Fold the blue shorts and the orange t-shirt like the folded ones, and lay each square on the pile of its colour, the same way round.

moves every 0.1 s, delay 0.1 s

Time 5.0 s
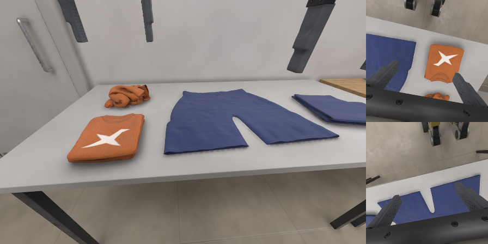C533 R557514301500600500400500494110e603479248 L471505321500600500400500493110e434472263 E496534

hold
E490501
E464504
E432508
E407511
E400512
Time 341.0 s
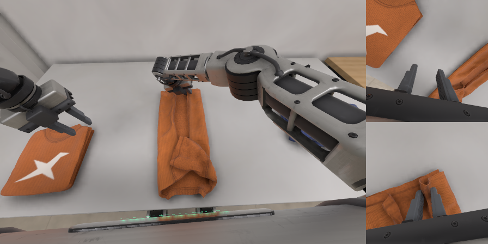C554 R509613371543583536590460485017e535542306 L430581300517598512579479558039e372530240 E496555

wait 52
R499500500500500501500
R497500500
R495499500500499503500 L500500500500501500500
R493500500499498505500 L501500500
R492499500499497506500 L502500500501501499500
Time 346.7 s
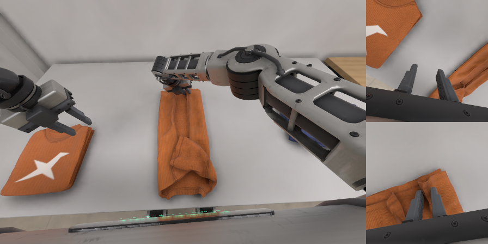C554 R507613371539585536592464486017e536541307 L430581300517598512579479557039e372530241 E496555

R491498499499497507500 L502500499501502499500
R494496500499497508500 L503501499501502499500
R496493500497496509503 L504501499500502499500
R499486499495496511500 L505501499500502499500
R501478498494496512500 L506501499501502499500
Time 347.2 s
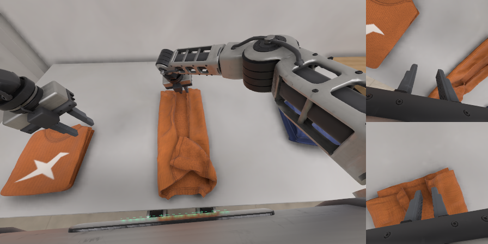C554 R504609370522591534598479494020e546537309 L432581300520597513581476554039e372530240 E496555

R503473497494496511500 L507502498501503499500
R505474494494497511503 L508502498
R508477491494499509500 L508502498501502499500
R513480487495502507503 L509502498501503499500
R520482480496504505500 L509503498
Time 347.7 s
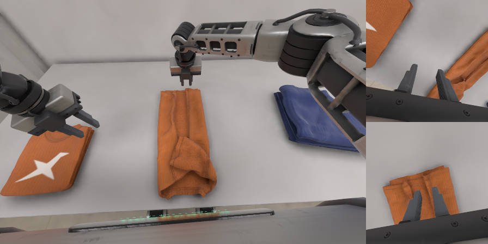C554 R507597367504596526600496499026e559530310 L436582299522597514583474550039e372530241 E496555

R527483475496504505503 L510503498500502499500
R532484470495503506500 L511502497501504498500
R534485466495503506503e550488484 L511503497501506497500
R534487463495504505500 L512504497501507497500
R533489462495504505500 L514505496501508497500
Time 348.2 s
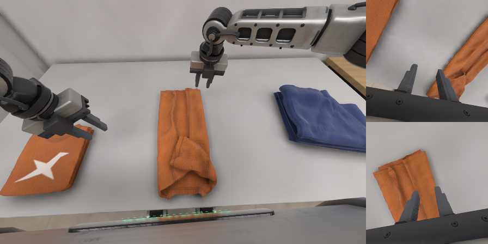C554 R524586349494598518599508491032e589523303 L443584297527595513586470542039e373532244 E496555

R529492463495503505500 L517506495501509496500
R525496463495504505504 L520507494501509496500
R520500464496504504500 L522509493501509496500
R516502464497504503500 L524510493501509496500
R514504463497504503500 L525510492501509496500
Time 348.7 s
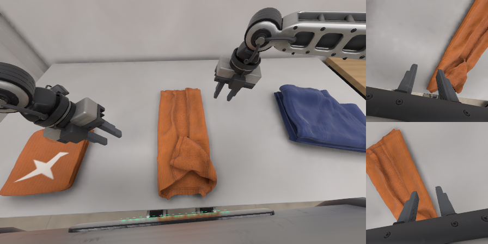C554 R537584328486598512597516483036e609523289 L454588294536593509589463526039e374535249 E496555

R514506463496504502503 L526510492501509496500e507506517
R513508462496504502500 L528511491501509496500
R511509462497504503500 L529512491501509496500
R509511463497503502500 L528512491501508497500
R507511466498503502500 L526510492501507497500
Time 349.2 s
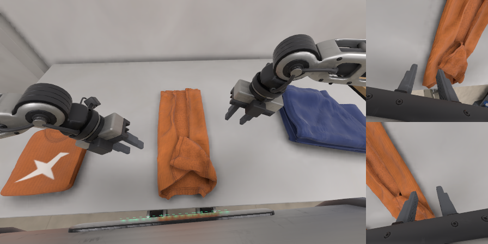C554 R543589310482598508595519476039e618526279 L468594289543590504590457511039e378540257 E496555

R505510472498503502500 L522508493501506497500
R504509478498502501500 L517507495501505498500
R502506486 L511505497
R501504491499500501500 L507503498500501499500
R500502496 L503501499500501499500
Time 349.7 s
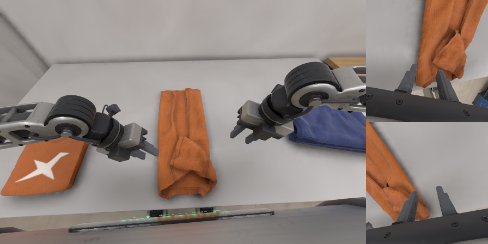C554 R545593297480598506594521472039e623529270 L478598286546589501589454503039e383546265 E496555

hold
hold
hold
L501500500499498500500
L503500500499496501500
L506500500498494502500
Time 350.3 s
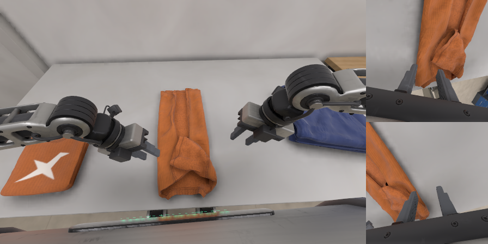C554 R545593297480598506594521472039e623529269 L478598286547588501588453504039e384547266 E496555

L508500500496491502500
L509501501495488503500
L511502501494486504500
L511502500494485504500
L511502500494485503500e515504516
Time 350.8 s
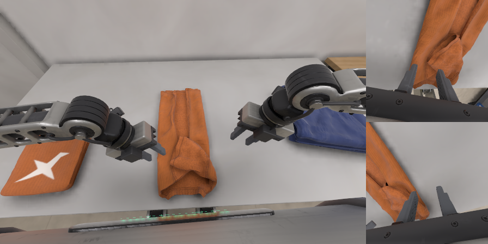C554 R545593297480598506594521472039e623529269 L483599286542591503588459524039e389550272 E496555

L510503500494485503500
L510503501494485504500
L510503500494485504500
L509504500494485503500
L508504500494485503500
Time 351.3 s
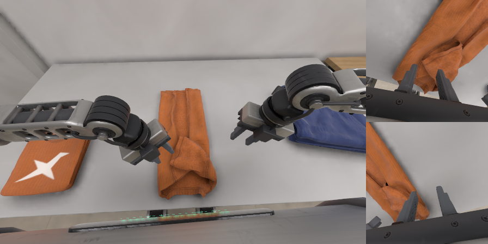C554 R545593297480598506594521472039e623529269 L489601287534594503578470555039e399554281 E496555

L508504500494485504500
L508505500494485504500
L508505500494485504500
L507506501496485505500
L507507500497486506500
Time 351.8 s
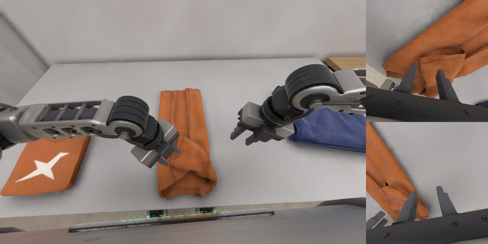C554 R545593297480598506594521472039e623529269 L493603287526597501560483578039e408558286 E496555

L507509500497486507500
L506512500497486507500e518505508
L503515500497489505500
L501518500498493503500
L500517500
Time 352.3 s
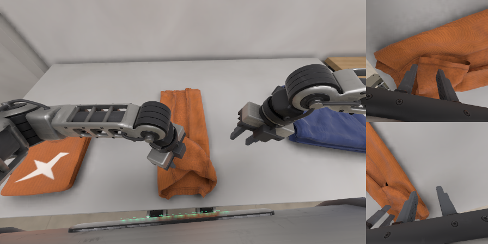C554 R545593297480598506594521472039e623529269 L496610287514599500541494591039e416562288 E496555

L500513500
L500507500
L500502500
hold
hold
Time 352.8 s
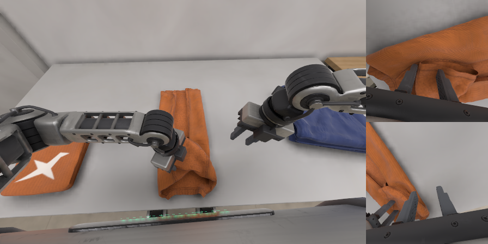C554 R545593297480598506594521472039e623529269 L496615287514599500540494591039e416564287 E496555

L500501500
L500503500500500500494
hold
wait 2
L500500500500500500494
hold
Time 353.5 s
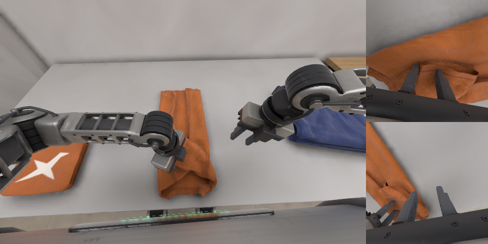C554 R545593297480598506594521472039e623529269 L496615287514599500540494591033e416564287 E496555

L500500499
hold
hold
L500500500500500500494
hold
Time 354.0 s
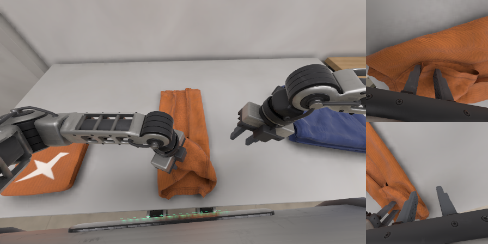C554 R545593297480598506594521472039e623529269 L496615287514599500540494591021e416564287 E496555

L500500500500500500495
hold
L500500499
hold
hold
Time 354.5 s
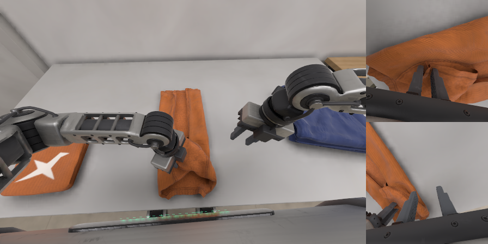C554 R545593297480598506594521472039e623529269 L496615286514599500540494592016e416564287 E496555

L500500500500500500494
hold
hold
hold
L500500500500500500497
hold
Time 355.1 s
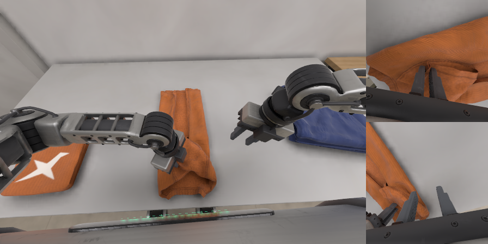C554 R545593297480598506594521472039e623529269 L496615286514599500540494592010e416564287 E496555

L499500499500500500495
hold
hold
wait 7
L500499500
L499497500
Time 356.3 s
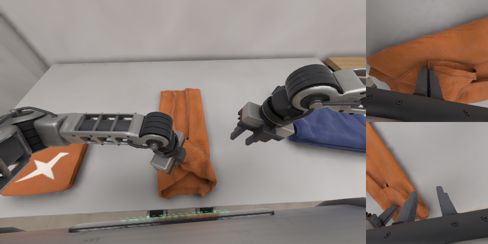C554 R545593297480598506594521472039e623529269 L496615286514599500540494592002e416564287 E496555

L497495500
L495495501
L495496501
L495497500
L495498500
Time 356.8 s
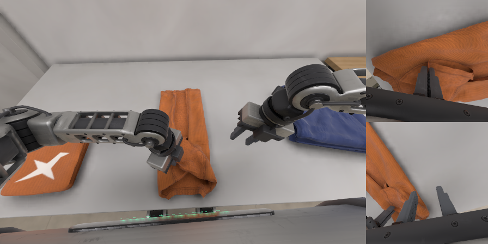C554 R545593297480598506594521472039e623529269 L493613286514599500540494591002e414563286 E496555

L494500501
L494500501
L494500501
L495500501
L496500500
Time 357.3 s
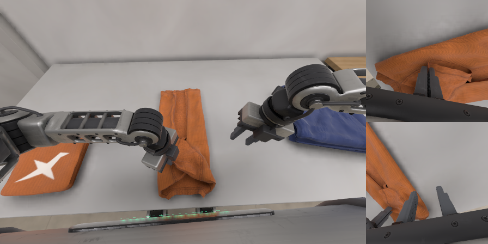C554 R545593297480598506594521472039e623529269 L490613287514599500540494592002e411562285 E496555

hold
hold
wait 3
L500500500500500500524
hold
hold
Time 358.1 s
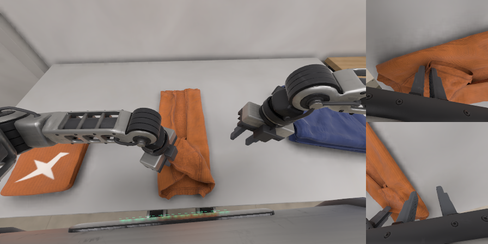C554 R545593297480598506594521472039e623529269 L490613287514599500540494592026e410562285 E496555

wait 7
L500499500
L500498500
R500500500500499500500 L500495500500501500500
R500499501500498500500 L499493500500502500500
R499499502500497500500 L499491501501503499500
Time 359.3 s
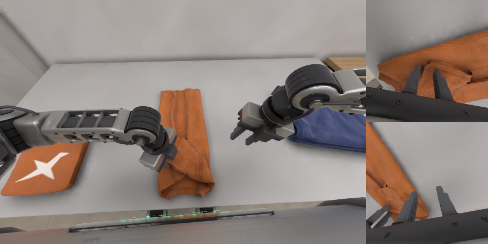C554 R545593297480598506594521473039e623529269 L490611287514599500541494591026e410561285 E496555

R499499503500496500500 L499489501501503499500
R499498504500495501500 L499486501500504499500
R498498505500495501500 L499485501501505499500
R498498507501495500500e498495506 L498485501501505499500
R497498508501494500500 L498485502501507499503
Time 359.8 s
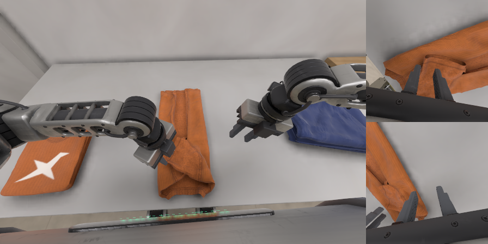C554 R544593299479598504596522481039e623529270 L489604287516599501548492588026e409558286 E496555

R497497510501493501500 L497486505502512498500
R496497512501492501500 L496487509504516498500e492485501
R495497514501491501500 L495487514504518498500
R495496517501492501500 L494488518504518498500
R495496519501492502500 L493488522504518498500
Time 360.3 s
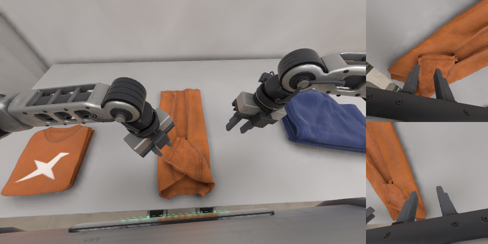C554 R542591306477597502597524497039e620527275 L487596293520598502571484569029e404550287 E496555

R494496520501492502500 L492488525504518499503
R493496522501492501500 L492489528505518499500
R493496523502492501500 L491490530505519498500
R493496524502492501500 L491491532504519498500
R493496524501492501500 L492492533504518498500
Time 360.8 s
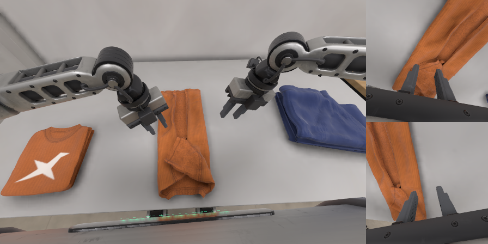C554 R538589319474596501596526513039e615527283 L482590309524597502590477538032e401545286 E496555

R493497525501492501500 L494493532505518498500
R493498525502492501500 L495494532505519499504
R493498524502492501500 L496497530505519499500
R492499524503492501500 L498499529505518499500
R492501524505491500500e488498511 L499500528507517500500
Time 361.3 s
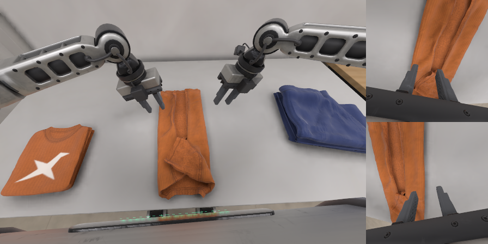C554 R535587331472596499592527527039e609527289 L479588325527596501596473507036e402543288 E496555

R492502524507490500500 L499501529509516501500
R491502525508489500500 L500503529510516501500
R490504526508489500500 L500504530509516501500
R489506527508490500500 L500506531509516501500
R489507527508490500500 L501507531510516501503
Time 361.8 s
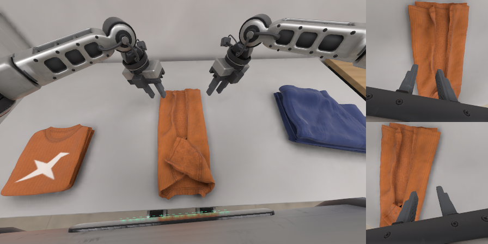C554 R529589347471596507584521550039e600528297 L479589343527596509592477469036e409542292 E496555

R489507527508489500500 L501507530510516501500
R490508527508489500500 L501508529509516501500
R491509526508490500500 L501509529509516501500
R491509525508490500500 L501510528510516501500
R492510524508490499500 L501510525510516501500
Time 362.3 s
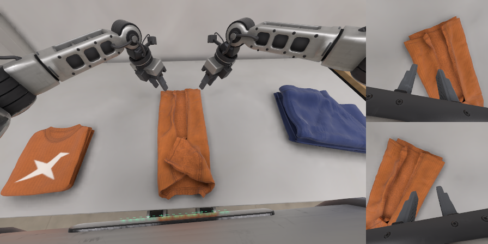C554 R524594361469594515571512569039e591532302 L480594359529594517578487439039e416544296 E496555

R493510523508490500500 L501510523509516501500
R494511521506491501500 L501511521506512501500
R496513519503493501500 L502512519503509500500
R497514516501495501500 L502514517501506499500
R497515514499496501500 L501515514500504499500
